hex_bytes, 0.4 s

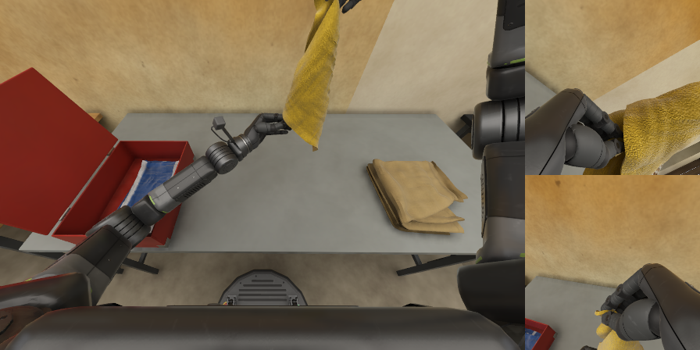R 124 54 459, -71 71 0, 0 0 100, 0, tips 16 44 124, 22 55 127, 2 53 125, -13 47 122, -28 49 109. L 76 316 437, 98 -17 0, 0 0 -100, 0, tips 15 -41 124, 21 -50 126, 4 -49 126, -13 -47 122, -28 -49 109. Base. Head 0 52. Camera 599, 0 80 60, 100 0 0

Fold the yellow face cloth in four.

800800800800800800FFF800800800800800800800800800800800800800800800800800800800800800FFF800800800800800800800800800800800800800800800800800800800800
